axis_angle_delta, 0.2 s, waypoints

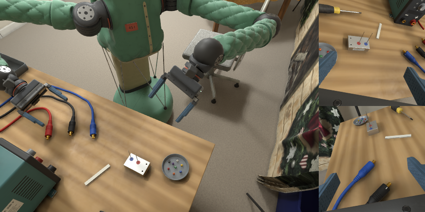R 534 -514 131, 73 54 -42, 57 -82 -8, 110. L 760 -172 194, 14 -79 -60, -93 -31 19, 110. Camera 1109 -354 704, -56 26 -79, 46 89 -4

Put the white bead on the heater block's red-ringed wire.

right position: 0.0 0.0 -0.1; rotation: -0.76 -0.57 0.31 0.1
left position: 2.9 0.9 -2.1; rotation: 0.70 0.02 0.72 11.9
